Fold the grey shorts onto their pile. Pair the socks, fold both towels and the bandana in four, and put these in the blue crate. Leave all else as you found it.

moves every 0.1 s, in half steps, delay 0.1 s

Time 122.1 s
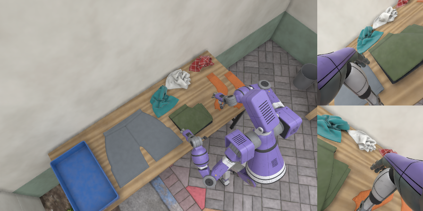C565 R589951470500600500451500587096t515488623i521606624m504606625r487607622e670911480 L526954397500600500549500413096t515512623i521394624m504394625r487393622e560945317

hold
E510497
E533489
E567478
E598467
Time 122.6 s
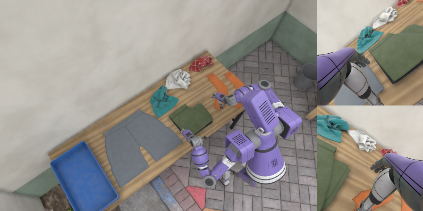C565 R589951470500600500451500587096t515488623i521606624m504606625r487607622e670911480 L526954397500600500549500413096t515512623i521394624m504394625r487393622e560945317

E621459
E628457
E617461
E591469
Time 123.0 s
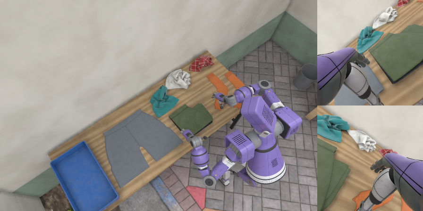C565 R589951470500600500451500587096t515488623i521606624m504606625r487607622e670911480 L526954397500600500549500413096t515512623i521394624m504394625r487393622e560945317

E556481
hold
hold
hold
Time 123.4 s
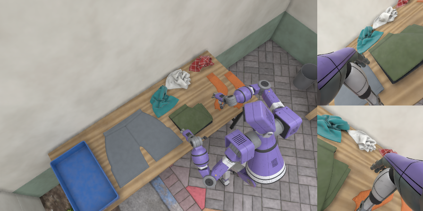C565 R589951470500600500451500587096t515488623i521606624m504606625r487607622e670911480 L526954397500600500549500413096t515512623i521394624m504394625r487393622e560945317

hold
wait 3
B500502501
B501505504
B502509507
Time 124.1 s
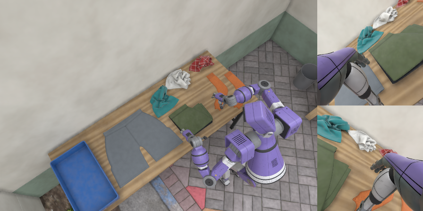C565 R588951470500600500451500587096t515488623i521606624m504606625r487607622e670911480 L526954397500600500550500413096t515512623i521394624m504394625r487393622e560945317

B503513509
B503517511
B504521514
B505524517
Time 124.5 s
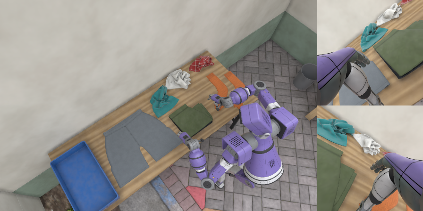C565 R579951466500600500448500585096t515488623i521606624m504606625r487607622e662911479 L519954391500600500552500415096t515512623i521394624m504394625r487393622e556945313

B505526518
B505529520
B506531522
B506534524
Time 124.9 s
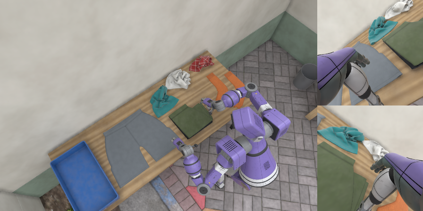C565 R562951458500600500443500582096t515488623i521606624m504606625r487607622e645911475 L506954379500600500557500418096t515512623i521394624m504394625r487393622e548945304

B506535525
B507536525
B507538526
B507539527
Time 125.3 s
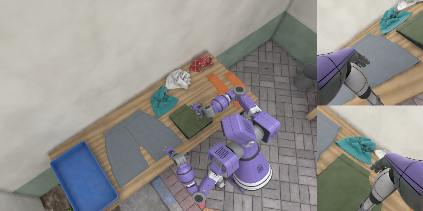C565 R541950445500600500437500578096t515488623i521606624m504606625r487607622e622911469 L491954362500600500563500422096t515512623i521394624m504394625r487393622e539945291

B507538527
B507538527
B507538527
B507536525
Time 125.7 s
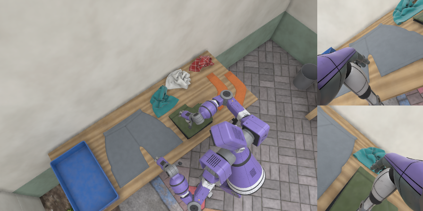C565 R518951430500600500431500572096t515488623i521606624m504606625r487607622e597911460 L476954343500600500569500428096t515512623i521394624m504394625r487393622e529945276

B506536525
B506534524
B506532523
B506529520
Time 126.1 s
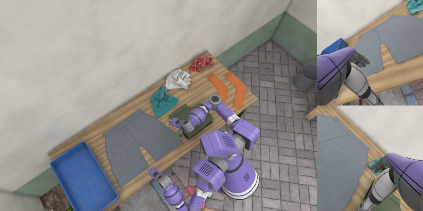C565 R499951414500600500426500567096t515488623i521606624m504606625r487607622e576911450 L463954324500600500575500433096t515512623i521394624m504394625r487393622e522945261

B505528519
B504524517
B504520514
B504518512
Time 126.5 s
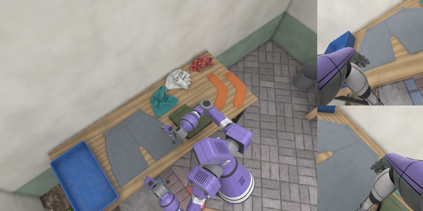C565 R486951401500600500422500563096t515488623i521606624m504606625r487607622e560911441 L455955310500600500578500438096t515512623i521394624m504394625r487393622e517945249

B503514510
B502510507
B501506504
hold
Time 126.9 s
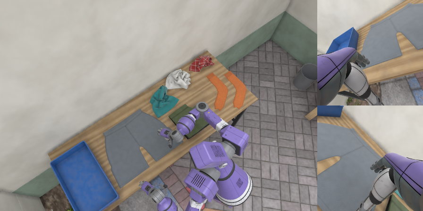C565 R480951395500600500420500561096t515488623i521606624m504606625r487607622e551911437 L451955303500600500580500440096t515512623i521394624m504394625r487393622e514945243

hold
hold
hold
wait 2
B502502502
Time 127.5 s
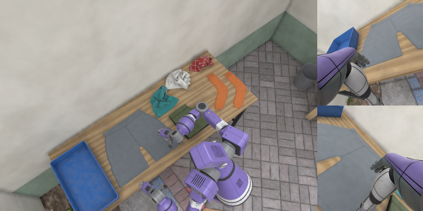C565 R480951395500600500420500560096t515488623i521606624m504606625r487607622e551911436 L451954303500600500580500440096t515512623i521394624m504394625r487393622e514945243

B506507507
B511512512
B516517517
B521522521
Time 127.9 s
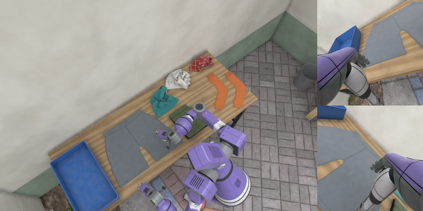C565 R474950392500600500419500558096t515488623i521606624m504606625r487607622e545911435 L447954299500600500581500442096t515512623i521394624m504394625r487393622e512945241

B524526525
B526529528
B529533531
B531535533
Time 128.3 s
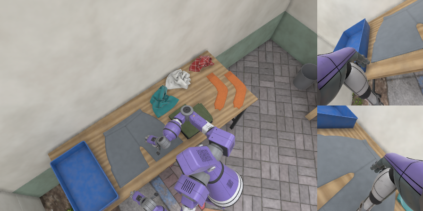C565 R453951380500600500414500552096t515488623i521606624m504606625r487607622e523911429 L434954286500600500586500448096t515512623i521394624m504394625r487393622e504945233

B533537536
B533538537
B534538537
B534538536
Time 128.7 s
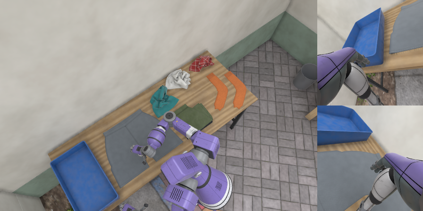C565 R427951362500600500409500542096t515488623i521606624m504606625r487607622e491911418 L418954265500600500591500458096t515512623i521394624m504394625r487393622e494945221

B534537536
B531535534
B530534533
B527530529
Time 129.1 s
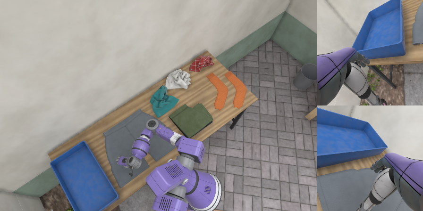C565 R403951340500600500405500532096t515488623i521606624m504606625r487607622e460911403 L404954244500600500595500468096t515512623i521394624m504394625r487393622e484945208

B524526525
B520523522
B516518518
B512513513
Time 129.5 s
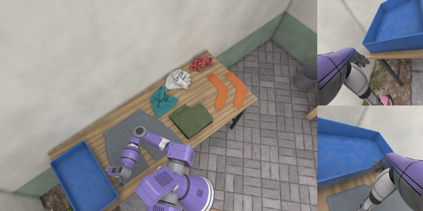C565 R388951324500600500403500525096t515488623i521606624m504606625r487607622e439911390 L396955228500600500597500475096t515512623i521394624m504394625r487393622e478945198

B508508508
B504504504
hold
hold
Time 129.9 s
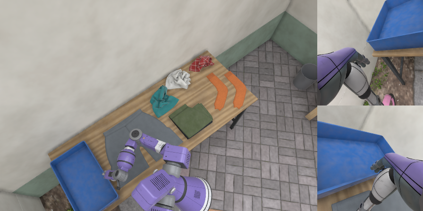C565 R383951319500600500403500523096t515488623i521606624m504606625r487607622e432911385 L394954223500600500597500477096t515512623i521394624m504394625r487393622e476945194

hold
hold
hold
E495500
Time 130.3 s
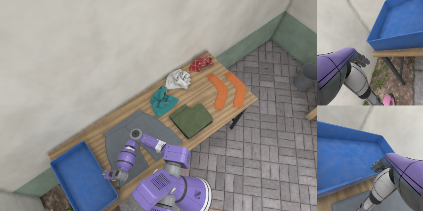C565 R384951319500600500403500523096t515488623i521606624m504606625r487607622e432911385 L395954223500600500597500477096t515512623i521394624m504394625r487393622e476945194

E477500
E450500
E418500
E388500
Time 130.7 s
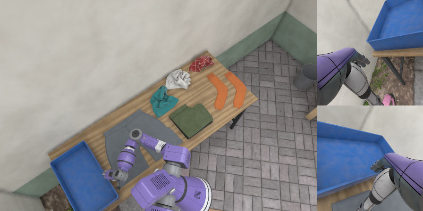C565 R384951319500600500403500523096t515488623i521606624m504606625r487607622e432911385 L395954223500600500597500477096t515512623i521394624m504394625r487393622e476945194

E365500
E350500
E342500
E345500
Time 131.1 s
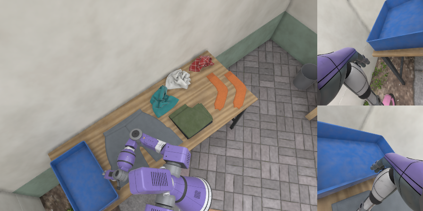C565 R384951319500600500403500523096t515488623i521606624m504606625r487607622e432911385 L395954223500600500597500477096t515512623i521394624m504394625r487393622e476945194

E358500
E379500
E407500
E441500
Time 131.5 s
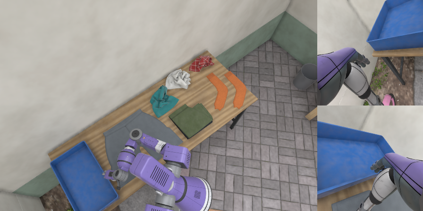C565 R384951319500600500403500523096t515488623i521606624m504606625r487607622e432911385 L395954223500600500597500477096t515512623i521394624m504394625r487393622e476945194

hold
hold
hold
hold
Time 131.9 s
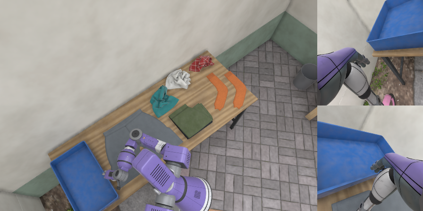C565 R384951319500600500403500523096t515488623i521606624m504606625r487607622e432911385 L395954223500600500597500477096t515512623i521394624m504394625r487393622e476945194

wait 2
R495500517500498500500t500501500i500499500m500499500r500499500 L493500513500502500500t500499500i500501500m500501500r500501500
R490500536500496500500t500502501i500498501m500497500r500498500 L485498533500506500500t500498501i500502501m500503500r500503500
R484502557500494500500t500506502i500497501m500498500r500498500 L477498552500510500500t500494502i500503501
R480502567500492500500t500503501i500497501m500498500r500498500 L473498563500512500500t500497501i500503501r500502500
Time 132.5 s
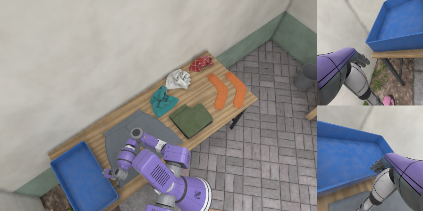C565 R383951323500600500402500522096t515489623i521604625m504605625r487606622e434911389 L393954227500600500597500475096t515511623i521396625m504395625r487394622e474944193

R479504579500492500500m500498500r500497500 L471498572500512500500m500502500r500502500
R478506584500490500500t500502500i500497500m500497500e548490556 L473498581501514502500t500498500i500503500m500503500r500503500
R476506586500490500500t500503500i500498500m500499500r500497500e548488554 L477498583501514502500t500497501i500502501m500501500r500503500
R476506586500490500500t500511502i500494501m500497500r500496500e545488546 L480498583500514500500t500489502i500506501m500503500r500504500
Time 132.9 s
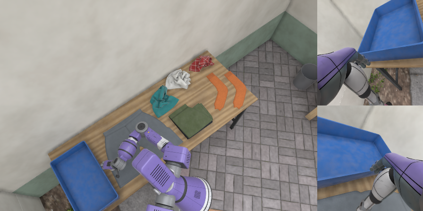C565 R378952339500600500401500515094t515493624i521601626m504602625r488602622e443910400 L387954242500600500594500466094t515507624i521399626m504398625r488398622e461941192

R476508586500490500500t500502500i500498500m500496500 L481500582500516500500t500498500i500502500m500501500e433510531
R476508586498492501500t500508501i500495501r500496500 L484498582501516502500t500491501i500505500m500504500r500504500
R476510586500492500500t500497499i500501499r500498500 L491500584501516502500t500505498i500498499m500502500r500502500
R477512583503490500500t500501499i500497499m500495500r500495500 L495500583501516502500t500500499i500502499m500505500r500505500
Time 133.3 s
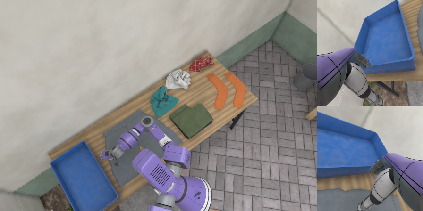C565 R373953358500600500400500508083t515499625i521596626m504599625r488598622e452908409 L383954260500600499590500456083t515501626i521404626m504400625r488402622e446942199

R478514584503490500500m500495500 L500502590500518503500t500501499i500502499m500505500
R477516590503492500500t500503500i500499500m500498500r500495500 L509502601497518503500t500495500i500503500m500502500r500505500
R479520592504492502500t500518500i500490501m500494500 L517504604495518504500t500480500i500510501m500506500
R479522589504492502500t500504500i500494500m500495500r500496500 L520506602497518505500t500497500i500505500r500504500
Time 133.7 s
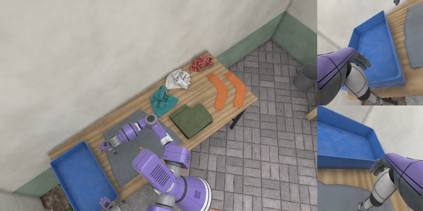C565 R368956377501600502400501501078t515500624i521594625m504594625r488593622e458908413 L384954280499600498583500445079t515500625i521406625m504405625r488407621e434946212

R479526589504492502500t500502500i500496500m500495500r500497500e509498505 L523510602498518504500t500499500i500504500m500505500r500503500
R478528584503490500500t500503500i500498500m500497500r500495500 L522510598497518503500t500498500i500501500r500505500
R479530576503490500500t501515499i500493500m500495500 L519512585497518503500t500484499i500507500m500504500
R480532567504492502500t500502500i500496500r500496500 L516516572497518503500t500499499i500504500m500505500r500504500
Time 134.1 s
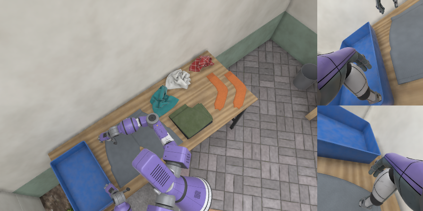C565 R364962396500600504400500494065t515508625i521588626m504589625r488589622e460908414 L388956302495600495575500434066t515493625i521412626m504410625r488411621e426949228

R484534559506492501500t500501500i500498500r500497500 L509520557498518504500t500502499m500505500r500503500
R484538551506492501500t499495500i500499500m500498500 L503528542498516504500t500498500i500503500r500504500
R484544544504490502500t500501500i500499500m500499500r500497500 L498550530497512505500t500489499i500506500m500503500
R486548540504490502500t500508499i500496500m500498500r500496500 L497570525498508504500t500499500i500503500m500504500r500504500
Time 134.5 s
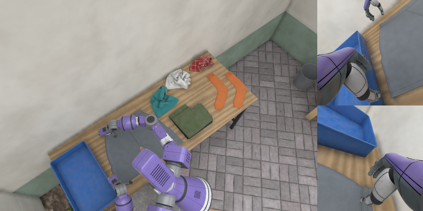C565 R360969409500600507401500487055t515513625i521583626m504585625r488585622e457911411 L390961314492599493566500425056t515488624i521417626m504416625r488416621e425951237

R489548532504492502500t500501500i500498500m500496500 L498578520498508504500t500498500i500503500
R492544522503494500500t500506499i500495499r500497500 L499576511497508503500t500505501i500499500m500503500
R494534515503496500500t500497500i500499500m500497500 L499562506t500503500r500501500
R496524508 L500544503501502502500i500499500
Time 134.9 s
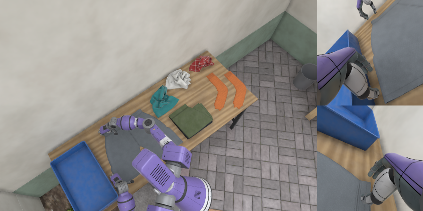C565 R358979416498600509402500481048t515517624i521579625m504581625r488581622e453916407 L390976319489599491561499421047t515483624i521421626m504419625r488419621e430955237

R498512504501498502500 L501524502501502502500
Rt500498500
hold
hold
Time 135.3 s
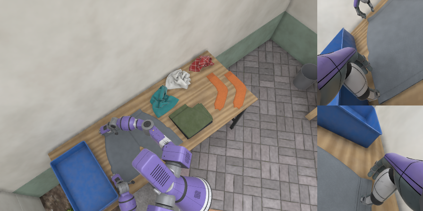C565 R357983418498599510402500480050t515515624i521579626m504580625r488580622e451918405 L390983319488599491560500420050t515486624i521420626m504420625r488420622e432956236

R498506501 L499506498
R498512504 L497512500
R498520504 L497518500
R497524505 L497522500
R495522504 L497524500
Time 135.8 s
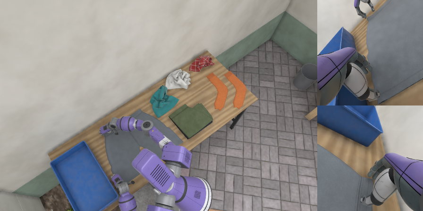C565 R357985418498599510402500480050t515514624i521579626m504580625r488580622e450919403 L389985319488599491560500420050t515486624i521420626m504420625r488420622e433957235

R498520504 L497520500
R500518503 L498516501
R500512503 L500512500
R498506501 L500506500
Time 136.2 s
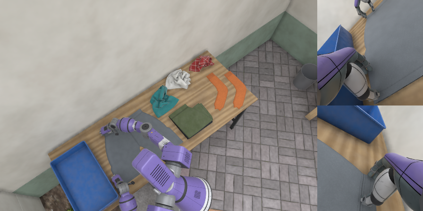C565 R356990419498599510402500480050t515514624i521579626m504580625r488580622e448921400 L389989319488599491560500420050t515486624i521420626m504420625r488420622e434958235

hold
hold
hold
L500502500
R500504500 L500504500
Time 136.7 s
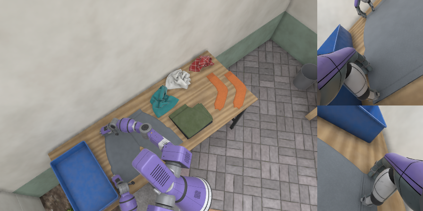C565 R356990419498599510402500480050t515514624i521579626m504580625r488580622e447922400 L389990319488599491560500420050t515486624i521420626m504420625r488420622e434958235

R501506502 L499506498
R500506500499500498500 L499506498
R500506500 L499508498
R500506500 L500508500
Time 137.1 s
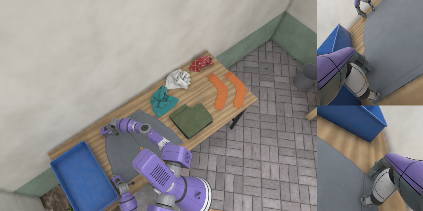C565 R356991419498600509402500480050t515514624i521579626m504580625r488580622e447922399 L389991319488599491560500420050t515486624i521420626m504420625r488420622e435958235

R500506500 L499508498
L499508498
R500506500 L499508498
R501508502
Rt500503500i500498500m500499500r500495500 Lt500496500i500502500m500501500r500505500
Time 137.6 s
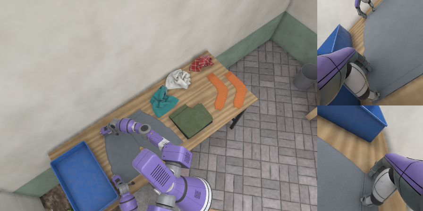C565 R356992419498600509402500480050t515514624i521579626m504580625r488580622e446922398 L388992319488599492560501420050t515486624i521421625m504420625r488420622e435958235

Rt501512499i500493499m500497499r500494500 L497508500t501487498i500507499m500504499r500507500
R504506502502500499500t502524496i500486498m500493499 L497508503t502474495i500514497m500507498
Rt503537489i500479495m500489497r500497500 Lt503463488i500522495m500512497r500504500
R504508502t503538486i499478494m500487497r500496500 L498506501t503467488i500523495m500512498r500504500
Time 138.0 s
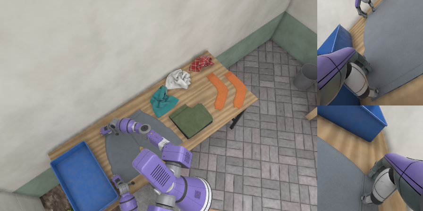C565 R356992420498600510402500480038t516521624i521573625m504576625r488575622e446922398 L388992319488599492560501420035t516475623i521425625m504424624r488426622e435958235

Rt502522491i499485496m500489498r500493500 L498506501t502482493m500510498r500506500
R504502502t500507499i500491499m500494500r500491500 L498506501t501495500i499511498m500507500r500508500
R504504502t500501501i500493499m500497501r500492500 L498506501t500501502i499508499r500508500
R505506503t500500501i500494499r500494500 L497508503t500502503i499507500m500503501r500507500
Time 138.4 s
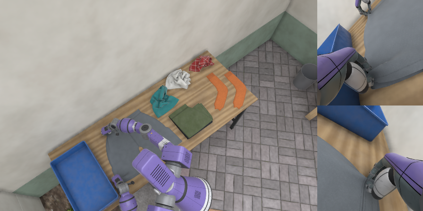C565 R357992419498599510402500480003t517545618i520562623m504564623r488568622e447922399 L388992320488599492560501420001t517453617i521438623m504435623r488432622e435958236

R507508502t499497502i500495500m500498501r500495500 Lt500504503i500504500r500505500
Rt499497502 L497508500497500500500t500503502r500504500
R505508503r500497500 L497508500t500504502i500501500m500501501r500504500
R507510502t500506498i500492497m500496499r500497500 L497508500t500499500i500503500m500502501
